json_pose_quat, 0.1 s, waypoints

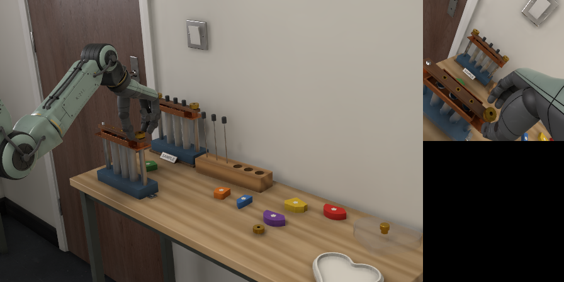R 620 233 195, 0 0 -100, 96 27 0, 40, tips 19 26 149, 31 85 150, 8 86 150, -14 48 80. Base. Camera -97 -1155 749, 53 77 -36, 81 -58 -5
{"arm": {"position": [0.620, 0.233, 0.195], "rotation": [0.000, 0.606, 0.796, 0.001], "gripper": 0.040, "thumb": [0.019, 0.026, 0.149], "index": [0.031, 0.085, 0.150], "middle": [0.008, 0.086, 0.150], "ring": [-0.014, 0.048, 0.080]}, "base": [0.000, 0.000, 0.000]}

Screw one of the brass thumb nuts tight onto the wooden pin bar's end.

{"arm": {"rotation": [0.001, 0.496, 0.868, 0.001], "gripper": 0.038, "thumb": [0.019, 0.027, 0.149], "index": [0.031, 0.084, 0.150], "middle": [0.008, 0.085, 0.150]}, "base": [0.000, 0.000, -0.001]}
